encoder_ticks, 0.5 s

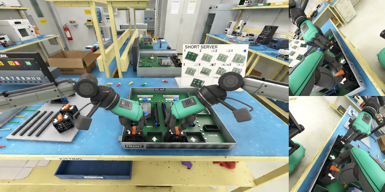R joints 104 66 -96 120 116 -59 -42, 400 -123 88, -2 1 -100, 3 100 1, 8, tips 14 38 125, 23 60 126, 6 61 125, -10 43 56, -22 42 51. L joints 94 54 -85 122 101 -55 -27, 401 39 88, 7 -3 -100, -1 100 -3, 8, tips 15 -35 124, 24 -58 125, 8 -58 126, -10 -43 56, -22 -41 51. Torso joints 219. Base. Camera 160 0 431, 79 0 -62, 0 -100 0
3228,2801,957,3415,3366,1381,1574,8,14,38,125,23,60,126,6,61,125,-10,43,56,-22,42,51,3113,2666,1078,3436,3193,1423,1735,8,15,-35,124,24,-58,125,8,-58,126,-10,-43,56,-22,-41,51,219,0,0,2048

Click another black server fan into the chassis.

3229,2801,959,3415,3367,1378,1576,0,14,37,125,23,61,126,6,61,125,-10,43,56,-21,41,51,3112,2668,1079,3439,3195,1423,1735,1,15,-35,124,24,-58,125,8,-59,126,-10,-44,55,-21,-41,51,221,0,0,2048
